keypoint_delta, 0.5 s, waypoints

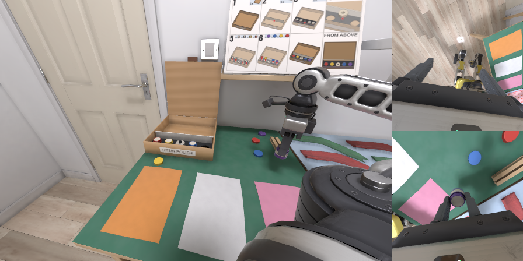R 283 263 339, 0 100 0, 58 0 81, 35. L -367 -8 -32, 0 100 0, 74 0 67, 110. Base. Head -42 30. Camera 371, 0 50 87, 100 0 0

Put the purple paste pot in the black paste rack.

R316501583503499505496499495 L500500500499500500500500500 B500500500
